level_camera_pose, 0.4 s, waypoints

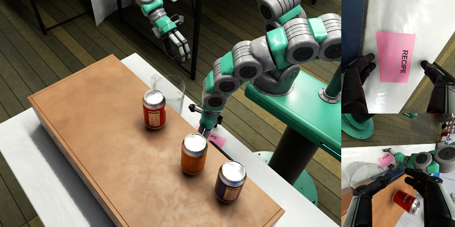R 36 713 804, 49 64 -59, 41 -77 -49, 28, tips 0 -23 146, 12 22 147, -12 22 147. L 137 956 658, 0 100 0, 55 0 84, 100, tips 0 59 146, 12 -58 147, -12 -58 147. Camera 973, 0 78 62, 100 0 0
R509678451549564441541423451028t500500500i500500500m500500500 L534739414500600500555500584100t500500500i500500500m500500500

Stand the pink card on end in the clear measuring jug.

Rt500500499 L534739414500600500555500584095t500495500i500503500m500503500
